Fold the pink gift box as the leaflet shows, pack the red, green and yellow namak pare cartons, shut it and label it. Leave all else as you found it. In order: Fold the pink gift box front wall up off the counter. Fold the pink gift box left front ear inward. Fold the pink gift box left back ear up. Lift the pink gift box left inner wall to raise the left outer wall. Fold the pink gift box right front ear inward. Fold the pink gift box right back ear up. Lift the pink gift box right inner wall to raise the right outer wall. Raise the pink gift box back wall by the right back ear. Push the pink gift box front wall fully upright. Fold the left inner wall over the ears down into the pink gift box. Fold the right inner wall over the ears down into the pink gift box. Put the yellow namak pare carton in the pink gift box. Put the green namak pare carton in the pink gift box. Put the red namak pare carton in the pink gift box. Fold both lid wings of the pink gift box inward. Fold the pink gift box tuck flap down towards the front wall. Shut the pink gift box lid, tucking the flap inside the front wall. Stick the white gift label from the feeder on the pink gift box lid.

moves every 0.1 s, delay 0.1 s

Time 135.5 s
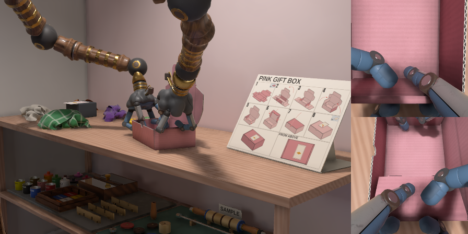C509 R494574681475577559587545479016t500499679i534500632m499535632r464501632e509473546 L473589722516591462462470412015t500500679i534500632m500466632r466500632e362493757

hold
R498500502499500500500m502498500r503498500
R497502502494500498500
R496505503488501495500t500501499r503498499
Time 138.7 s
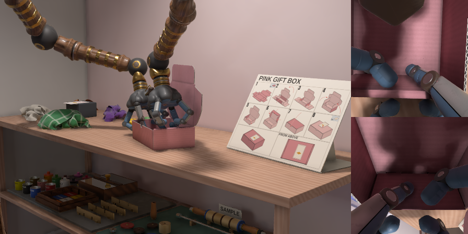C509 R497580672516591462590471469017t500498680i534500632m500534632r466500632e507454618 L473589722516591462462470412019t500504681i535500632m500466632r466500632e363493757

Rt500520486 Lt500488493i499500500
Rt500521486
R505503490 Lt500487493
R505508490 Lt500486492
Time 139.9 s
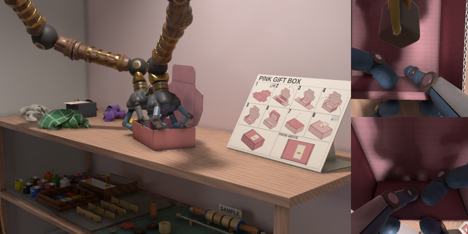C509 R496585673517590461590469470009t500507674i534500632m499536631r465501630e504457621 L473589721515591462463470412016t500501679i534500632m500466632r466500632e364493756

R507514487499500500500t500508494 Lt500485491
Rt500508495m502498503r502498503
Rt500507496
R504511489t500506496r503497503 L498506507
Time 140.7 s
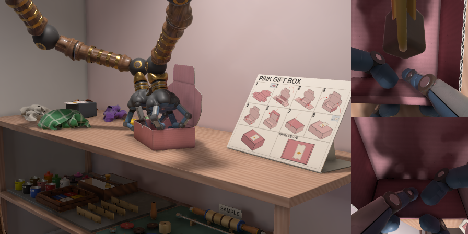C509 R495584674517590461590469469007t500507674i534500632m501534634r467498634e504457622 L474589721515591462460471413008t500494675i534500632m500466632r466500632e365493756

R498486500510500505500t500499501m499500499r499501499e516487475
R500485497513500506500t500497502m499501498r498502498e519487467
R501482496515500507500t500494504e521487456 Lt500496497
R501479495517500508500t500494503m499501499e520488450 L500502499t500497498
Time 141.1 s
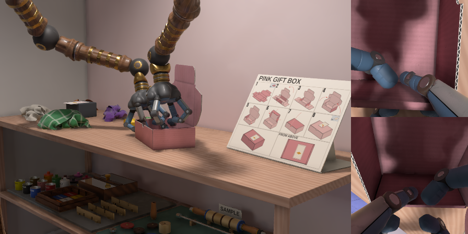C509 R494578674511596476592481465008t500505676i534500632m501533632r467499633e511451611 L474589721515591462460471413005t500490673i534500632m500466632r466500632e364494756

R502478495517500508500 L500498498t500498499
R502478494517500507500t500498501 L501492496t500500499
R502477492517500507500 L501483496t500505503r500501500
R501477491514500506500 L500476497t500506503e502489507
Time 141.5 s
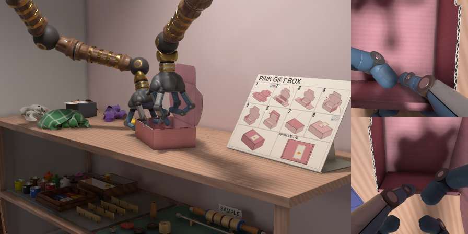C509 R495568674500600501593500463014t500500679i534500632m500534632r466500632e519446588 L475587720515591462460471413004t500490672i534500632m500466632r466499632e364493756

R499479490 L499471498501500500500t500508505e502486510
R497480491e503487489 L499469500502500501500t500506504e504485510
R497481491498500500500e502485497 L499469501503500502500t500505503e506484509
R497481490497500499500e502485499 L499469501505500502500e509482509
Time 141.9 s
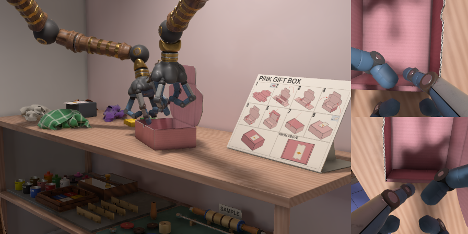C509 R495558670496599510593507463014t500500679i534500632m500534632r466500632e521442573 L475574720515592465460473412013t500499678i534500632m500466632r466500632e363488761

R496482487497500499500e502486498 L499471500507500503500e513479510
R495484485497500499500e501487497 L496470501509501504500e514476511
R494486483496500499500e501488496 L489465505509501504500e507474512
R494487482496500499500e501489496 L481462509509500504500e499472514
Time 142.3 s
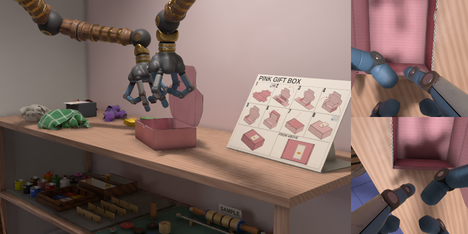C509 R493551664498600506593504463014t500500679i534500632m500534632r466500632e522435571 L474561721510597476461482410015t500500678i534500632m500466632r466500632e366478766

R493487482497500499500e501489495 L474466513510500504500e495472514
R493487482497500499500e500489494 L470471514510500505500e494472513
R493488482e500489493 L469476514511500506500
R494489482498500500500 L473481512510500505500
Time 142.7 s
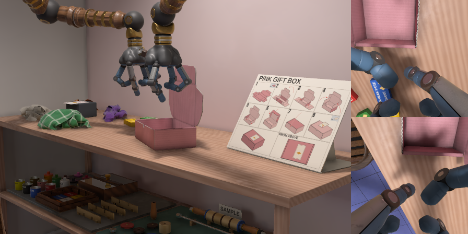C509 R491545656500600502593501463014t500500679i534500632m500534632r466500632e522429567 L462546728505600491462494408015t500500678i534500632m500466632r466500632e363465772

R494489482 L479486509506500504500
R495491486 L485490506503500503500
R497495492 L493495502
L498499500
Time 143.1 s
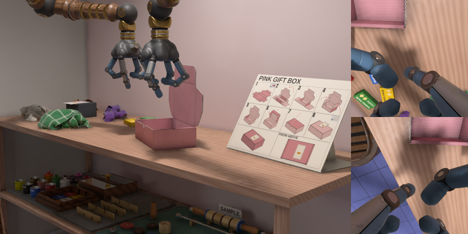C509 R488541649500600501593500463014t500500679i534500632m500534632r466500632e522425562 L453541732500600500462500407015t500500678i534500632m500466632r466500632e359458775

hold
hold
hold
hold
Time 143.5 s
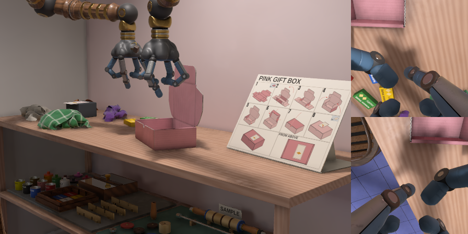C509 R489541649500600500593500463014t500500679i534500632m500534632r466500632e522424561 L453541732500600500462500407015t500500678i534500632m500466632r466500632e359458776

R499500498
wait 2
Li501500500
Lt500511505i503500509m500497509r498500509
Lt500544513i519500533m500481533r482500533
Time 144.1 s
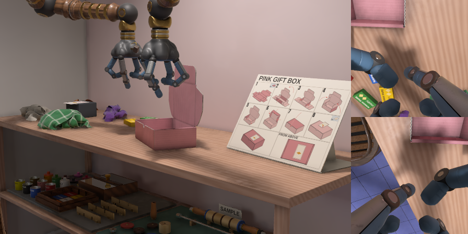C509 R489541649500600500593500463014t500500679i534500632m500534632r466500632e522424561 L453541732500600500462500407015t500501679i534500632m500466632r466500632e360458776

Lt500581509i550500546m500450546r451500546
Lt500591495i562500535m500438535r438500535
Lt500562490i555500514m500445514r445500514
hold
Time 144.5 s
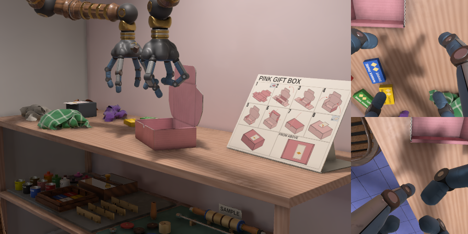C509 R489541649500600500593500463014t500500679i534500632m500534632r466500632e522424561 L453541732500600500462500407159t500590686i588500680m500412680r412500680e360458776

Lt500512495i513500498m500486498r486500498
Lt500507497i505500499
hold
Rt500499500m500500501
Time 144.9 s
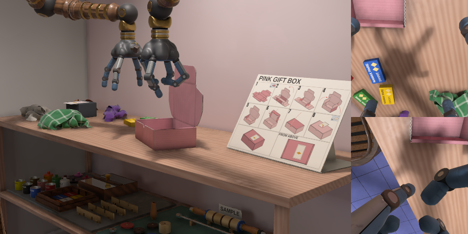C509 R489541649500600500593500463014t500500679i534500632m500534632r466500632e522424561 L453541732500600500462500407196t500610679i609500679m500391679r391500679e360458776

Rt500484506i505500513m500505513r496500513
Rt500448513i524500537m500524537r476500537 Lt500498500
Rt500420508i556500545m500556545r444500545
Rt500413495i568500531m500568531r431500531 Lt500499500
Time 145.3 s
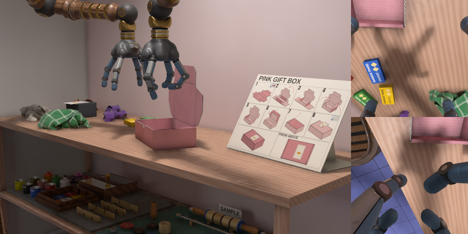C509 R489541649500600500593500463061t500467690i547500659m500547659r453500659e522424561 L453541732500600500462500407196t500610679i610500679m500391679r391500679e360458776

Rt500444489
hold
Rt500489495i508499498m500508498r493501498
Rt500492497
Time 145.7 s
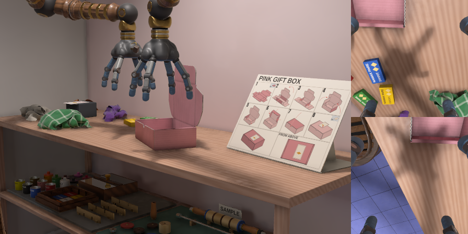C509 R489541649500600500593500463192t500396681i607501680m500607680r392499680e522424561 L453541732500600500462500407196t500610679i610500679m500391679r391500679e360458776

Rt500495498
Ri501500500r499500500
Rt500505500i498500500m500498500r502500500 L499499500t500498500i498500500m500502500r502500500
Rt500511500i492500500m500492500r508500500 L494500507t500492500i492500500m500508500r507500500
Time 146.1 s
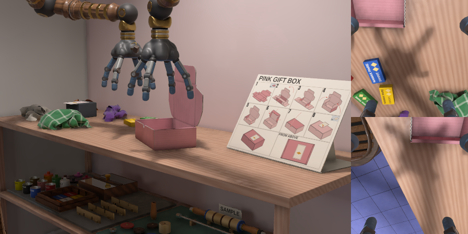C509 R489541649500600500593500463195t500390678i610500679m500609679r390500679e522424561 L453541732500600500462500407196t500610679i610500679m500391679r391500679e360458776

Rt500513500i488500500m500488500r512500500 L488502517t500488500i488500500m500513500r512500500
Rt500510500i489500500m500488500r512500500 L482503526500498499500t500489500i489500500m500512500r511500500e476497503
Rt500506500i489500500m500488500r512500500 L478504533500496499500t500492500i489500500m500512500r511500500e471496503
Rt500505500i489500500m500488500r512500500 L474504538500495500500t500495500i489500500m500512500r511500500e468498502
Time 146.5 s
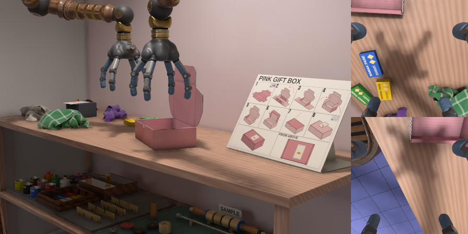C509 R489541649500600500593500463172t500404679i597500679m500596679r404500679e522424561 L448542741500600500464500407173t500597679i597500679m500404679r404500679e352457777

Rt500505500i489500500m500488500r512500500 L472505541500495500500t500495500i489500500m500512500r511500500e466498501
Rt500506500i489500500m500488500r512500500 L472505543500495500500t500494500i489500500m500512500r511500500e467497500
Rt500507500i488500500m500488500r512500500 L472505543500495500500t500493500i489500500m500512500r511500500e469497499
Rt500508500i488500500m500488500r512500500 L471506543501495500500t500492500i489500500m500512500r511500500e471497498
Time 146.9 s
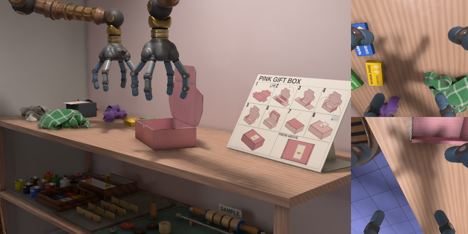C509 R488541649500600500593500463151t500411679i583500679m500581679r419500679e522424561 L436545760500600499471499404151t500589679i584500679m500419679r417500679e336456777

Rt500509500i488500500m500488500r512500500 L472505542501495500500t500491500i488500500m500512500r511500500e474498497
Rt500509500i488500500m500488500r512500500 L472505543501495500500t500491500i488500500m500505500r511500500e477497497
Rt500509500i488500500m500488500r512500500 L472505543500496500500t500491500i495500500m500505500r505500500e479497497
Rt500509500i488500500m500488500r512500500 L472505542500496500500t500491500i495500500m500504500r505500500e482497497
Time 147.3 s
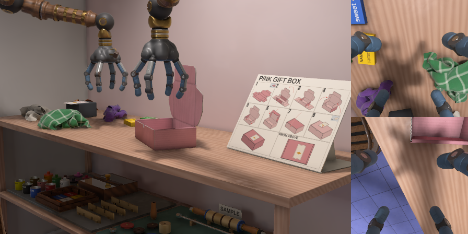C509 R488541649500600500593500463125t500422679i569500679m500567679r433500679e522424561 L423548780500600500479500402129t500578679i570500679m500430679r430500679e322454776

Rt500510500i488500500m500488500r512500500 L471504542501495500500t500491500i497500500r504500500
Rt500511500i488500500m500488500r512500500 L471504542501495500500t500499500r503500500
Rt500512500i488500500m500488500r512500500 L472505542501495500500t500492499i485500498m500515498r515500498e490500497
Rt500512500i488500500m500488500r512500500 L475505539t500496500i499500500m500501500r501500500e494497499
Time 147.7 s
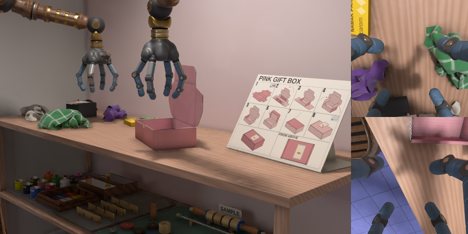C509 R488541649500600500593500463098t500435679i554500679m500553679r447500679e522424561 L410550799501600499486499401117t500571679i566500679m500434679r434500679e312454773

Rt500512500i488500500m500488500r512500500 L477503534t500493499i493500499m500506499r507500499
Rt500512500i487500500m500487500r512500500 L482502527t500499500i506500501m500493501r494500501
Rt500512500i487500500m500487500r512500500 L487501520r495500500
Rt500512500i487500500m500487500r513500500 L492501511
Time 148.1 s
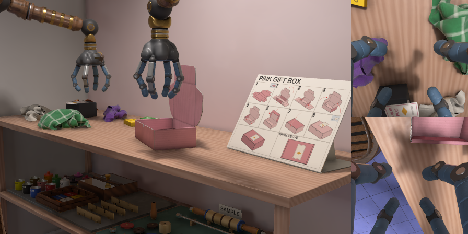C509 R488541649500600500593500463068t500451679i540500679m500538679r461500679e522424561 L401552814501600499487499401107t500565678i562500679m500438678r438500679e309453772

Rt500512500i488500500m500494500r511500500 Lt500501500
Rt500512500i494500500m500494500r506500500
Rt500512499i495500499m500496499r504500499
Rt500502499i495500498m500495498r505500498
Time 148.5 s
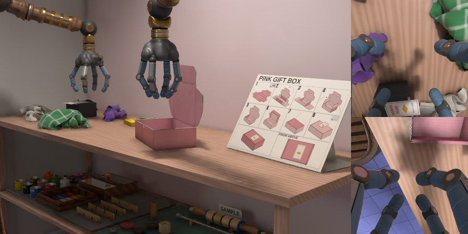C509 R488541649500600500593500463043t500466679i528500679m500529679r473500679e522424561 L400553816500600500487500401111t500566679i565500679m500435679r434500679e308454772

Rt500507496i485500493m500485493r514500493
Rt500503500i499500500m500499500r500499500
Rt500502502i503500502m500503502r496500502 L500498498
Rt500500502
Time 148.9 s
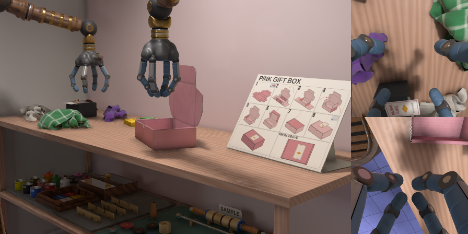C509 R488541649500600500593500463029t500473677i520500677m500521676r479500676e522424561 L400553816500600500487500401112t500566679i565500679m500435679r434500679e308454772

Rt500501500i499500500m500499500r501500500
Rt500503500i501500500m500501500r499500500
Rt500502500
B500500497
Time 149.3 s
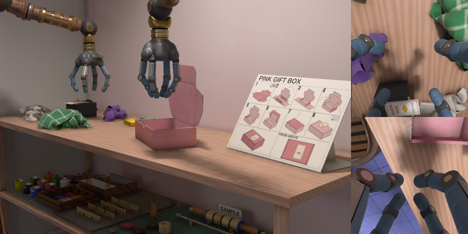C509 R488541649500600500593500463031t500474679i524500678m500524678r476500678e522424561 L400553816500600500487500401112t500566679i565500679m500435679r434500679e308454772

B500501485
B501503468
B501504453
L501498498500500501500 B502505444
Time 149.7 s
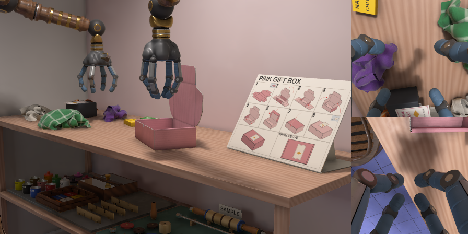C509 R490541641500600500590500456032t500474679i525500679m500525678r474500678e519424554 L413553813501600500480500402112t500566679i565500679m500435679r434500679e316454775

B502505442
B501504448
B501503461
L498499499 B501502478
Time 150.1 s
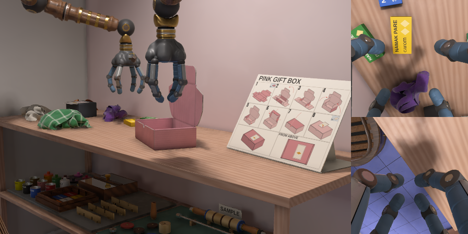C509 R494541621500600500581500442032t500474679i525500679m500526678r474500678e507424529 L447553803500600500464500407112t500566679i565500679m500435679r434500679e345453782

hold
hold
hold
hold
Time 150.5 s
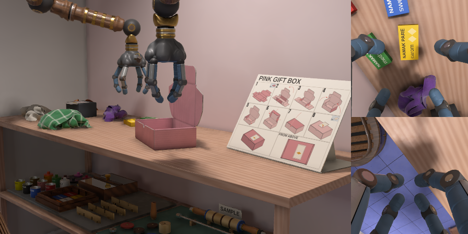C509 R494541618500600500580500440032t500474679i525500679m500526678r474500678e504424525 L451553802500600500462500407112t500566679i565500679m500435679r434500679e352454783

hold
L500515498500499500500
L500532498500498500500
L501540497500498500500e513522494
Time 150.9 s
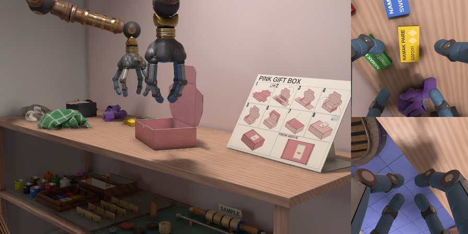C509 R494541618500600500580500440032t500474679i525500679m500526678r474500678e504424524 L451558802500600500463499407112t500566679i565500679m500435679r434500679e352455783

L501541497501498500500e512522493
L500542497e512523492
L500540497501499499500e512523491
L500534498e511520492
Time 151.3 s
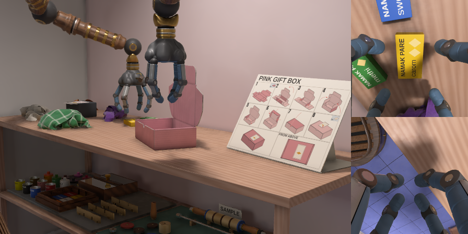C509 R494541618500600500580500440032t500474679i525500679m500526678r474500678e504424525 L452577801499600500465499406112t500566679i565500679m500435679r434500679e357465780

L499527499e510517493
L499518499e508512495
L499510498
L499504498
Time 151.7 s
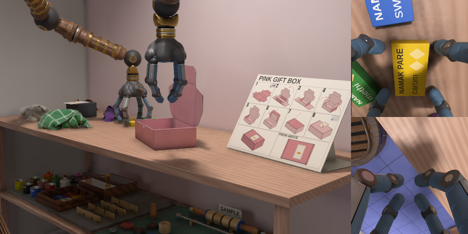C509 R494541618500600500580500440032t500474679i525500679m500526678r474500678e504424525 L452588801500600500466500406112t500566679i565500679m500435679r434500679e360473777

hold
hold
hold
Lt500495500i495500500m500505500r505500500
hold
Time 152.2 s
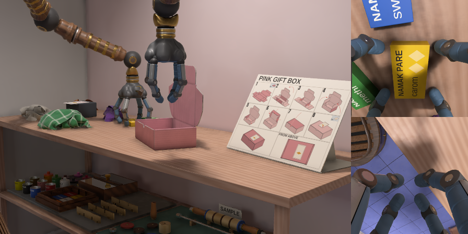C509 R494541618500600500580500440032t500474679i525500679m500526678r474500678e504424525 L452589801500600500466500406111t500566679i565500679m500435679r434500679e360473776

Lt500495500i495500500m500505500r505500500
Lt500495500i494500500m500505500r505500500
Lt500495500i494500500m500505500r505500500
Lt500495500i494500500m500505500r505500500
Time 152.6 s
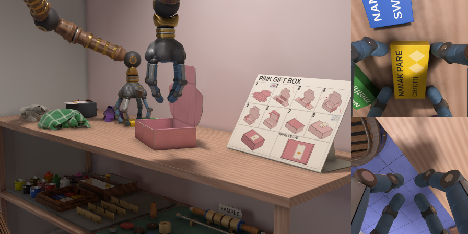C509 R494541618500600500580500440032t500474679i525500679m500526678r474500678e504424525 L452589801500600500466500406099t500559679i559500679m500441679r440500679e360473776

Lt500495500i494500500m500505500r505500500
Lt500495500i494500500m500505500r505500500
Lt500495500i494500500m500505500r505500500
Lt500495500i494500500m500505500r505500500
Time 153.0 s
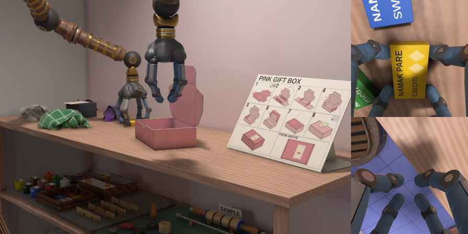C509 R494541618500600500580500440032t500474679i525500679m500526678r474500678e504424525 L452589801500600500466500406087t500553679i552500679m500447679r446500679e360473776

Lt500501500i499501499m500505500r505500500
Lt500499500i497501499m500502500r502500500
Lt500495498i492501497m500506498r506499498
Lt500491498i487501497m500510497r510499497
L500494499t500491497i486501496m500511496r511499496
L500484499t500492498m499510497
